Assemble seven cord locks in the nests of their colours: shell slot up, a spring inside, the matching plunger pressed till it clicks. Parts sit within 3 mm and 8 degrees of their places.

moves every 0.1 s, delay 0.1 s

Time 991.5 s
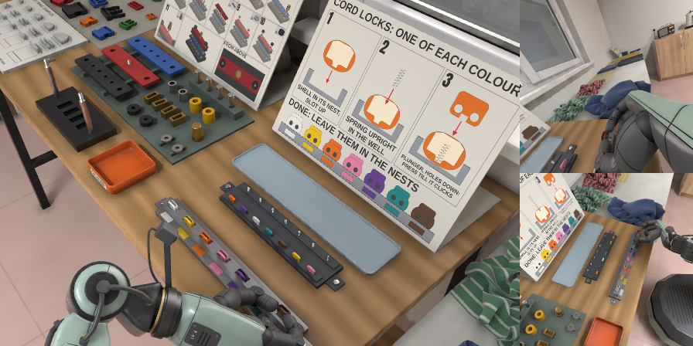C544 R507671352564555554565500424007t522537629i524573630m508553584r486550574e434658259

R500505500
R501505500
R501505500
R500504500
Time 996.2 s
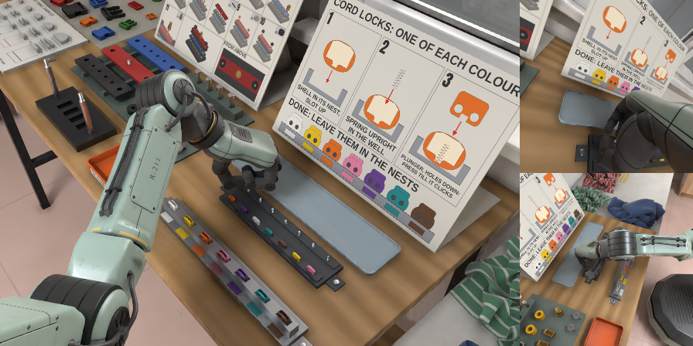C544 R493675420500600500598501522000t523543628i524570631m508553589r486548580e448636327

R499508500
hold
R500500500
hold
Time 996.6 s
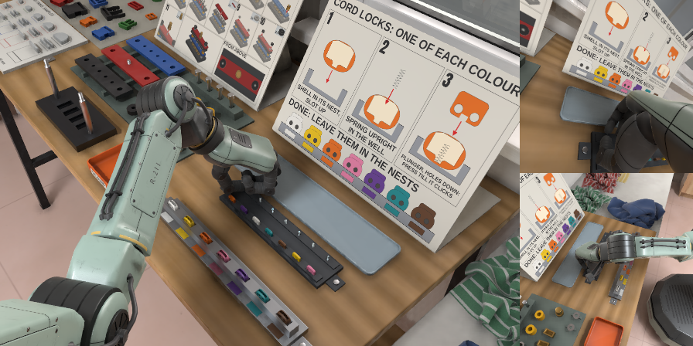C544 R493678420500600499598501522000t523543628i524570631m508553589r486548580e448636327

Ri500499500
Rt500504500i501495500
hold
Rt500504500i501495500
Rt500504500i500496500
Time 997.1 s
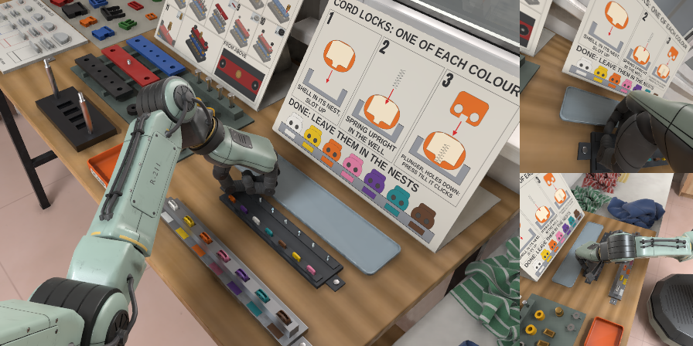C544 R493678420500600500598501521000t523545629i525567631m508553589r486548580e448636327

hold
Rt500500499i500498499r500500499
Rt500502498i500496497m500500497r500500497
Ri501496497m500500496r500500496
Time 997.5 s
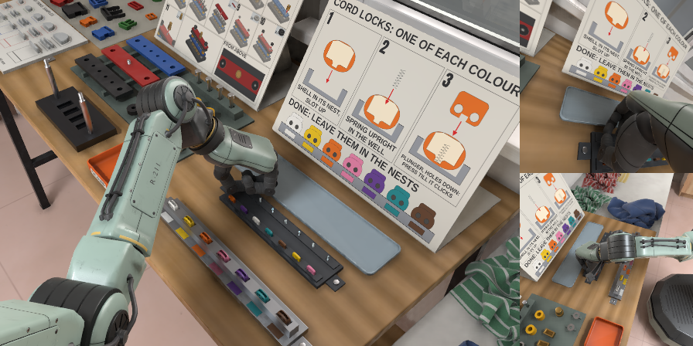C544 R493678420500600500598501521000t522548629i525564632m508553589r486548580e448636327

Rt501504498i501496498m500500496r500500496
Rt500503499i500497499m500500496r500500496
Rt500502499m500500496
Rr500501498
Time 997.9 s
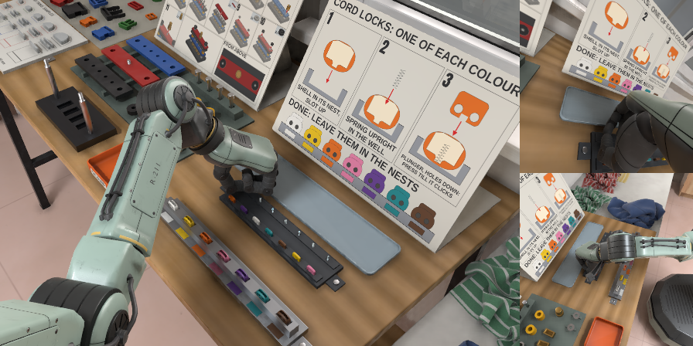C544 R493678420500600500598501521000t522547629i525564631m508553584r486548575e448636327

R501499500
R501499499
hold
hold
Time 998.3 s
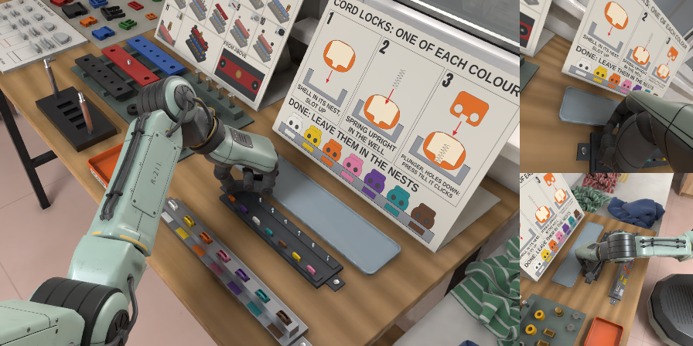C544 R493678420500600500598500521000t522547629i525563631m508553582r486549573e448636327

hold
R500498500
R500497500
R500495500
